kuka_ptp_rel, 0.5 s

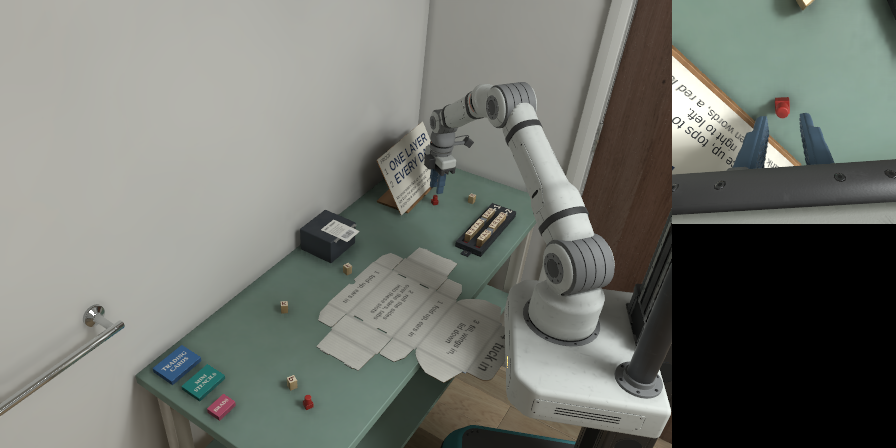R joints 62 55 73 0 53 85, 369 -587 65, 0 1 -100, -53 85 1, 31. Torso joints 516. Base. Camera 365 1089 1123, 15 -79 -59, -98 -19 1

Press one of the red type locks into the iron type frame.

PTP_REL {A1 -0.03, A2 0.19, A3 -0.27, A4 0.00, A5 0.09, A6 0.03}
